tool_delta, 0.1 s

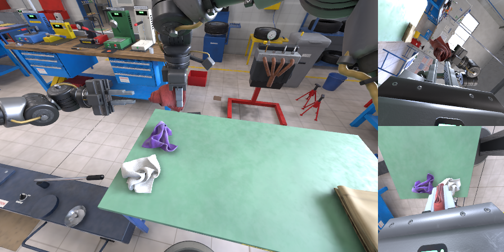R -31 282 399, 0 100 0, 0 0 -100, 14. L -191 267 399, 100 0 0, 0 -93 37, 17. Base. Head 0 45. Camera 1508, 0 71 71, 100 0 0

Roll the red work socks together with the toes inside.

R499501499500500500498 L499500499500500500500 B504500462
